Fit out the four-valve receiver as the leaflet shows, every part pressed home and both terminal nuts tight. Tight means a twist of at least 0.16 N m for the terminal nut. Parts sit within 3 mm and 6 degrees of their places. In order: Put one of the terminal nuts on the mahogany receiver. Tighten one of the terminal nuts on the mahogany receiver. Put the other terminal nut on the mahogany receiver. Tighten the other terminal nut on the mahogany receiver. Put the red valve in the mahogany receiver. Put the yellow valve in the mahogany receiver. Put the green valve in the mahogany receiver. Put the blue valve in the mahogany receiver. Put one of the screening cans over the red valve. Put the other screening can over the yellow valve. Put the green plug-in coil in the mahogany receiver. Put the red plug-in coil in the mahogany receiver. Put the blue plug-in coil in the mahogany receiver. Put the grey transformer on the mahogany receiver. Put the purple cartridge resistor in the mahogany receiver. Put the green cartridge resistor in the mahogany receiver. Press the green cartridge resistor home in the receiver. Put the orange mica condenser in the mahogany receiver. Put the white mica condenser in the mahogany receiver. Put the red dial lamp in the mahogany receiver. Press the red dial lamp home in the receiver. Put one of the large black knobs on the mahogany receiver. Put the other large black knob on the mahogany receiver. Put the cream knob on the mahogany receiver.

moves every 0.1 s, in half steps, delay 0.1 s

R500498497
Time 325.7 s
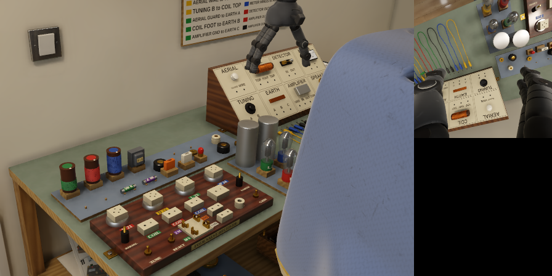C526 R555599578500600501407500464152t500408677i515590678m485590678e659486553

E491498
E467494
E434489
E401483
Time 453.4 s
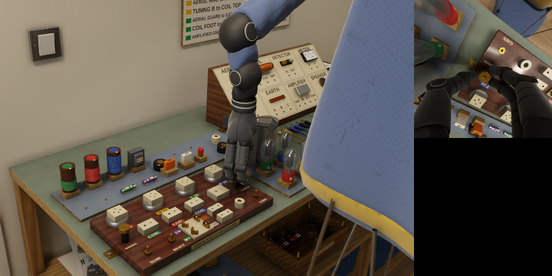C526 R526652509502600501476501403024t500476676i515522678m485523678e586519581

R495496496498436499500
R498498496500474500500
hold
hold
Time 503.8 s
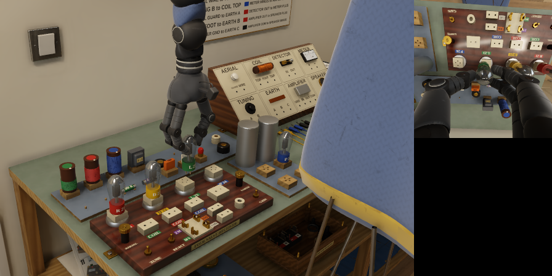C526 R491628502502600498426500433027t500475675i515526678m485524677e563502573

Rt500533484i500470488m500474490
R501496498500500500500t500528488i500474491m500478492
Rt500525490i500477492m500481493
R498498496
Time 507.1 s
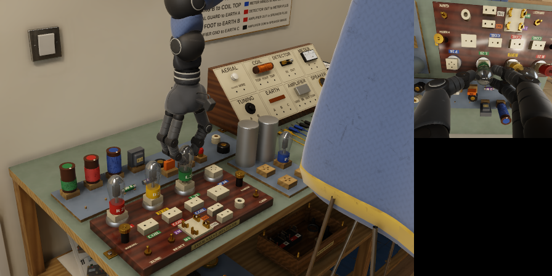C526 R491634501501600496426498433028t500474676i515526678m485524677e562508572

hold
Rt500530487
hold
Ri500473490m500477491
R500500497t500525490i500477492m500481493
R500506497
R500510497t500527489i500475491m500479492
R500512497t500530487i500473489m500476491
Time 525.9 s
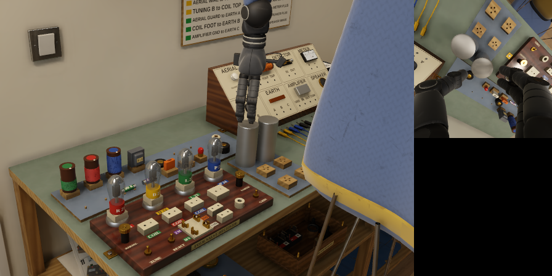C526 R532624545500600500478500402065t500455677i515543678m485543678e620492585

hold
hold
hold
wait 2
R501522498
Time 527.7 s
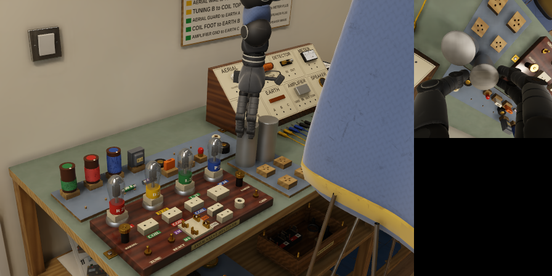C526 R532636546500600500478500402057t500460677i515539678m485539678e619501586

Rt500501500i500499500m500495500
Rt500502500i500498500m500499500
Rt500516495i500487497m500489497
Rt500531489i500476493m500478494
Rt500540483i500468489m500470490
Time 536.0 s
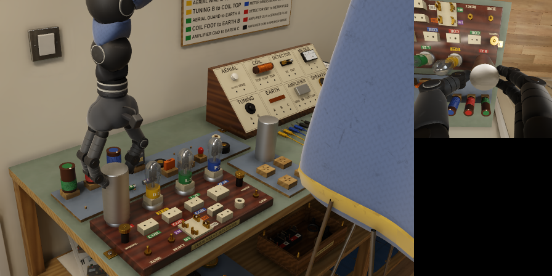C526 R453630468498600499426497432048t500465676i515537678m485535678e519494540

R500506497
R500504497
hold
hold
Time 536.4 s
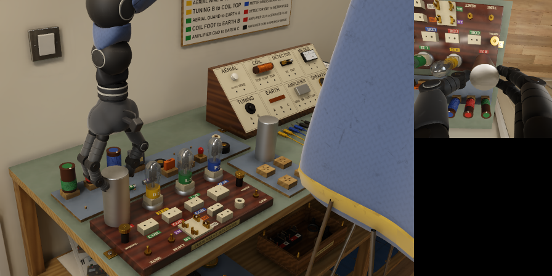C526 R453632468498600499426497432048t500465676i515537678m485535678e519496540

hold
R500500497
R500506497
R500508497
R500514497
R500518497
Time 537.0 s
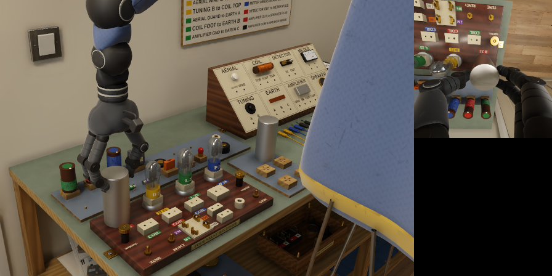C526 R453632467498600499427497432048t500465676i515537678m485535678e519496540

R501522498t500538484i500468490
R498524499
R498498499
hold
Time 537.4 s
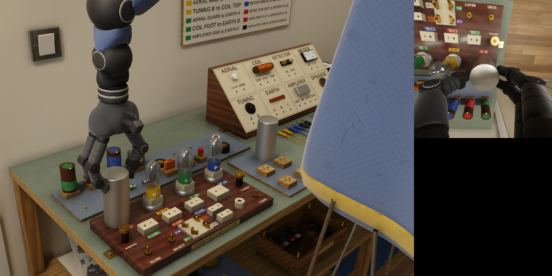C526 R453633467498600498427497432048t500465675i515536677m485534677e519497540

hold
hold
hold
hold
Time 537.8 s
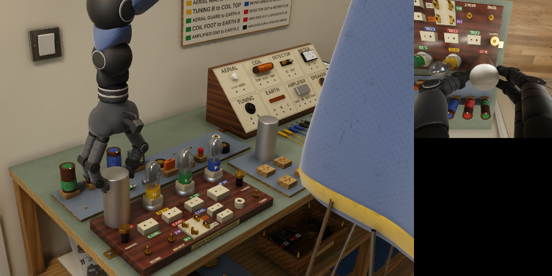C526 R453632467498600498427497432048t500465675i515537678m485534677e519497540

R500496497
R500494497
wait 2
R501496498t500520494i500483496m500484496
R501498498t500499500i500499500m500499500
Rt500499500i500501500m500501500
Rt500498500i500502500m500502500
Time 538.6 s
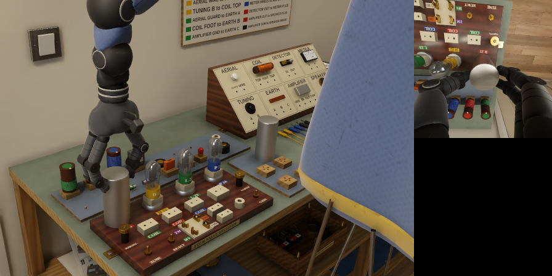C526 R453632467497600498427497432050t500464676i515537678m485535678e520497540

Rt500497500i500503500m500503500
R500500497i500503500m500503500
hold
Rt500499500i500501500m500502500
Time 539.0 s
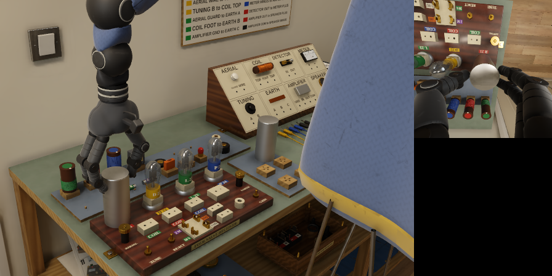C526 R453632468498600498427497432057t500460676i515541678m485539678e519497540

R500486497t500496500i500502500m500504500
R501464498
R510442506
R527428520e532448524
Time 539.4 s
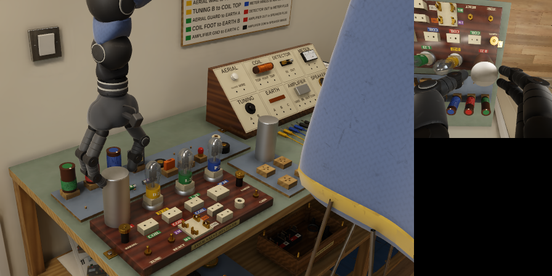C526 R454627468498600499426497432063t500457676i515543678m485542678e520495540

R548438543t500499501e550450540
R571470565e571474562
R586496578500500497500e583492572
R590504583e590498573
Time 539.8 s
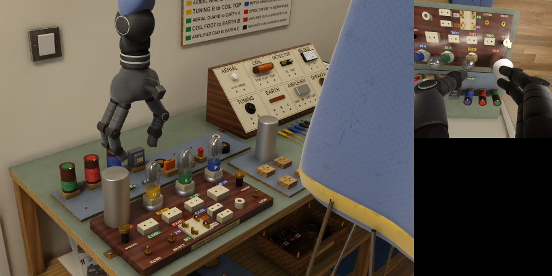C526 R463618477497600499427497432065t500455676i515543678m485543678e531485550

R590502583e595498570
R589500580e596494563
R588500579e599492557
R589500580503500497500e603496555
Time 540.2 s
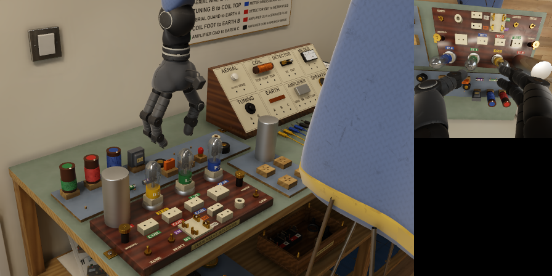C526 R486619497498600499427497432065t500455677i515543678m485543678e552484564

R589502580e607498550
R588502582e610500546
R590502583e619498542
R589500580e621496536
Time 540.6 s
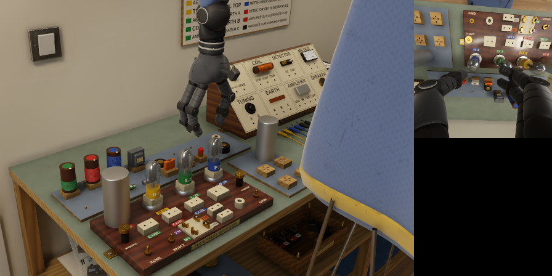C526 R505619515499600499427498432065t500455677i515543678m485543678e576483575

R588500579e619500529
R588498579503502497500e620502525
R588500582e622506519
R589502580e629506514
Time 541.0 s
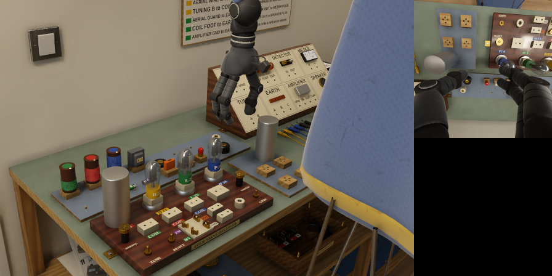C526 R525620533499600500426499433065t500455677i515543678m485543678e602482582

R585502576e626512509
R580506573e623540506
R563510558e600546503
R546518539
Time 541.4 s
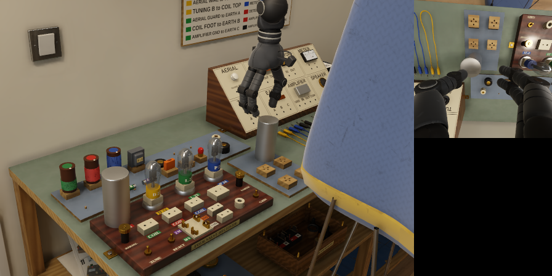C526 R543621550500600500426499433065t500455677i515543678m485543678e630486584

R523514519501500498500
R508504506
hold
hold
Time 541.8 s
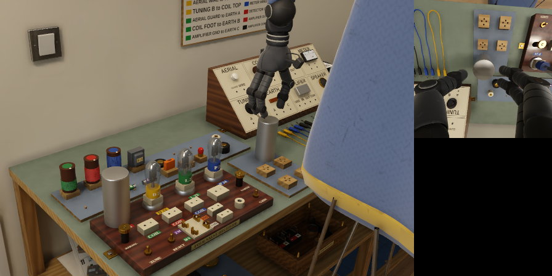C526 R548624554500600500426500433065t500455677i515543678m485543678e639490584

hold
R500498497
hold
hold
hold
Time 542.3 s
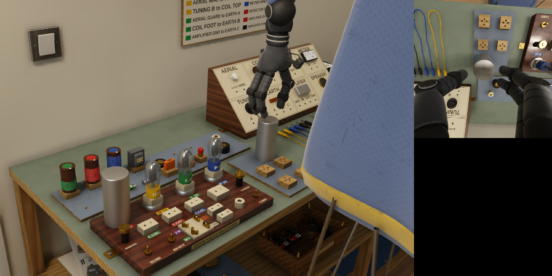C526 R548624554500600500426500433065t500455677i515543678m485543678e639490584

hold
hold
R500512497
R498526499
R497538497
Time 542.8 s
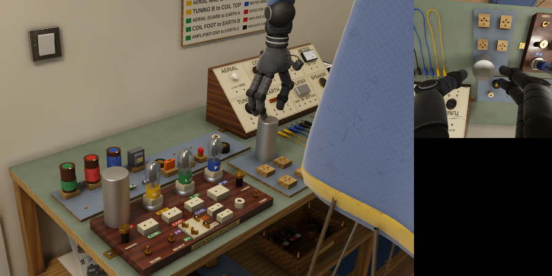C526 R548626554500600500426500433065t500455677i515543678m485543678e639490584

R498542499
R500536497
R500526497e506530502
R501512496
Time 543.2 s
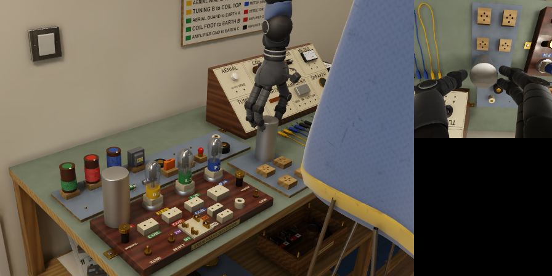C526 R548635555501600500426500433065t500455677i515543678m485543678e636496585

hold
hold
hold
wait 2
Rt500505500i500495500m500495500
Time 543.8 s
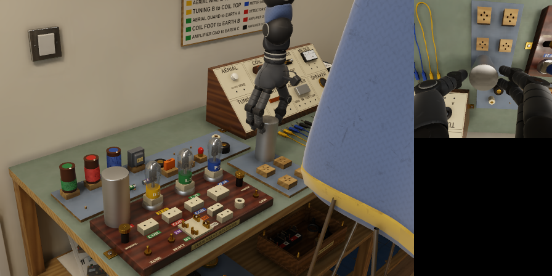C526 R548636554500600500426500433065t500455677i515543678m485543678e636498585

hold
Rt500505500i500495500
Rt500505500i500495500m500496500
Rt500505500i500495500m500496500
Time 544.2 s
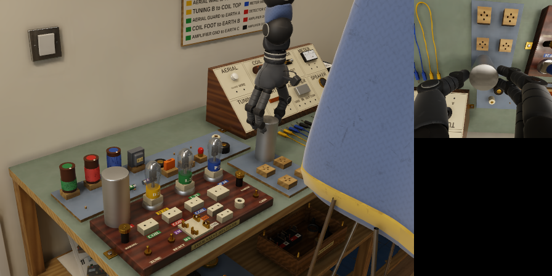C526 R548636554500600500426500433055t500460677i515538678m485538678e637498585

Rt500501500i500500501m500496500
Rt500507498i500495499m500496499
Rt500523494i500483496m500485497
Rt500536486i500472491m500474492
Rt500539484i500468490m500470491
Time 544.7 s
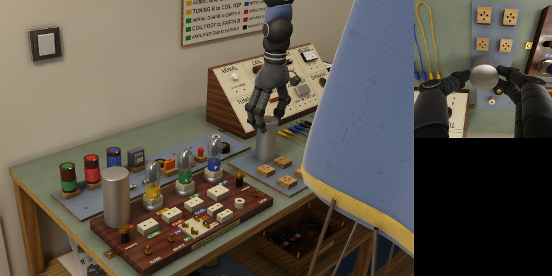C526 R548636554500600500426500433049t500464676i515537678m485536678e637498585

R500494497t500539484i500467489m500468490
R498490499t500538484
R498486499
R497482497
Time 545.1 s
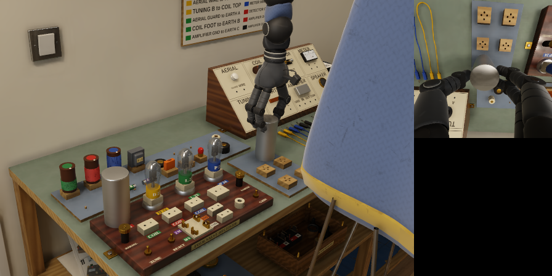C526 R548635555500600500426500433048t500465676i515537678m485536678e637498585

R498484496
R500490497
hold
hold
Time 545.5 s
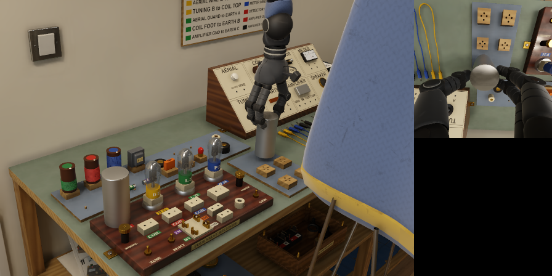C526 R548633555500600500426500433048t500465676i515537678m485536678e637497585

hold
R492478488
R481454476
R464432462500498500500
R449420449e450456497
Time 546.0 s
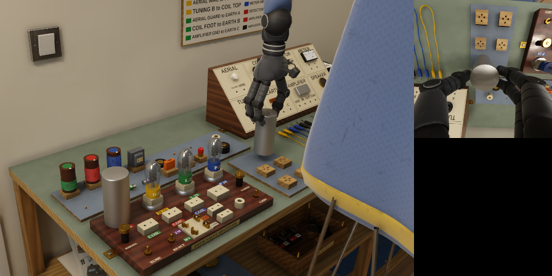C526 R546629553500600500426500433048t500465676i515537678m485536678e636495585

R438412440e436446496
R433410433e430446493
R430416431e422450490
R426424427e417450487
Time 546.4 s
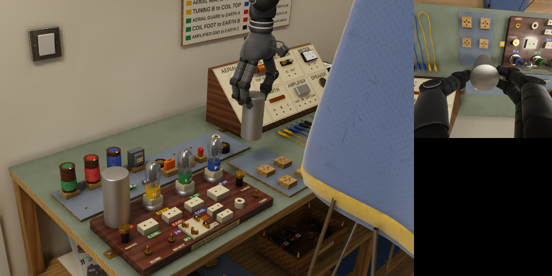C526 R533611541500600500427500432048t500465676i515537678m485536678e622483584

R421434420e406460484
R416444416499500502500e399468478
R413460414e396476475
R410472411e389484470
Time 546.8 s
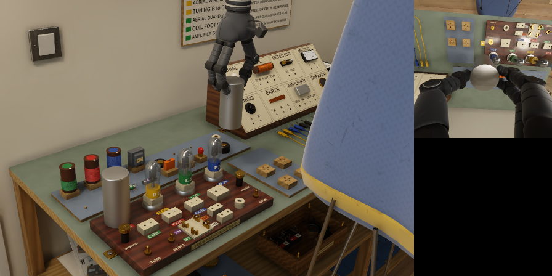C526 R516597525500600500427500432048t500465676i515537678m485536678e600473580

R408486410e385498466
R408496410e387504463
R410504411499500502500e390506457
R411510410e391512453
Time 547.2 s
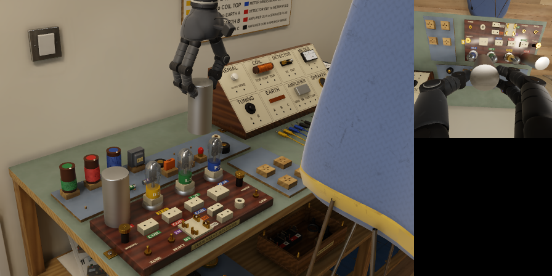C526 R496593506500600500426500432048t500465676i515537678m485536678e573471571

R416514414499500502500e400522455
R424516423e414522456
R444520442e439524470
R464520462e461520481
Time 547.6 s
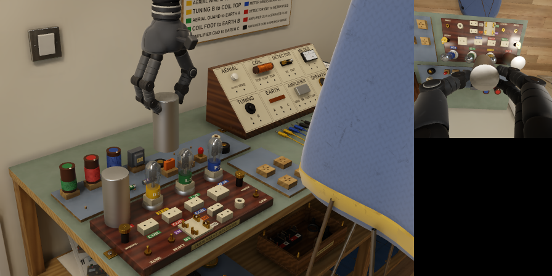C526 R477597489500600499426499432048t500465676i515537678m485536678e549473560

R484512482
hold
hold
R500496497499500502500
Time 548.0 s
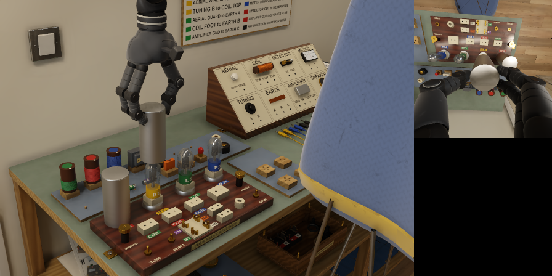C526 R472600484499600499426499432048t500465676i515537678m485536678e543476557

R498498496
hold
hold
hold
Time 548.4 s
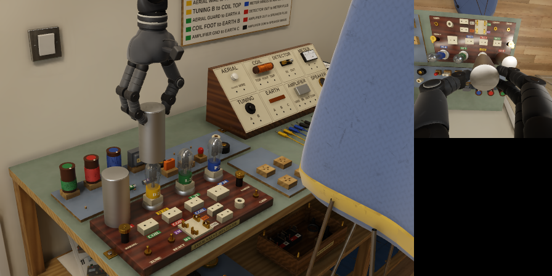C526 R472600484498600498426498432048t500465676i515537678m485536678e544476557

R500518497
R497540497
R497554497
R497558497
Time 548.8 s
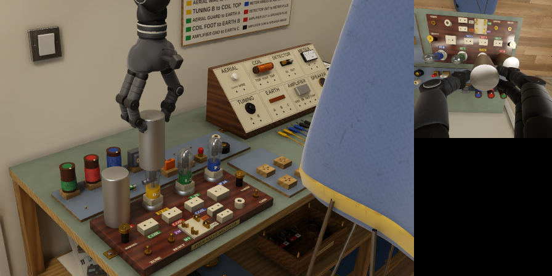C526 R472606484499600498427498432048t500465676i515537678m485536678e542480557

R500564497t500537485i500466489e487544500
R500560497
R500552497
R500540497
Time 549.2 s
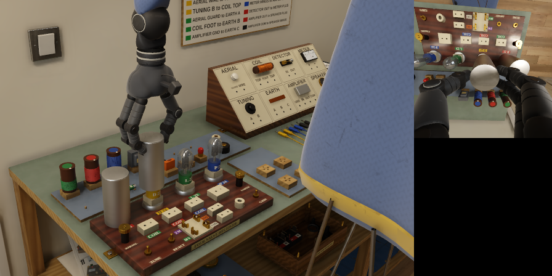C526 R471620484499600498426498432048t500465676i515536678m485536678e539489557

R503522497
hold
hold
hold
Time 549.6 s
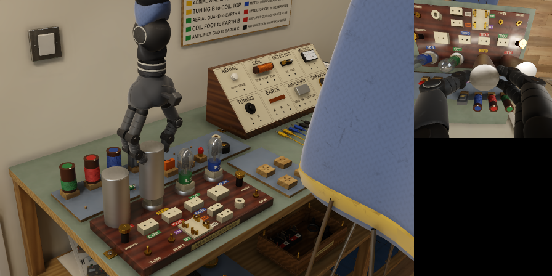C526 R472624484499600498426498432048t500465676i515536678m485536678e539493557

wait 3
R500498497
R501500496501500498500
R501504496
R501506496
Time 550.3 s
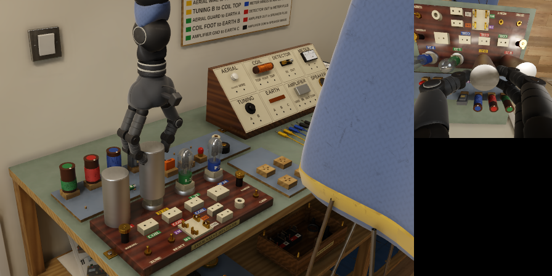C526 R472624484499600499426498432048t500465676i515536678m485536678e538493557

R500506497
R500506497
R500508497
R500508497
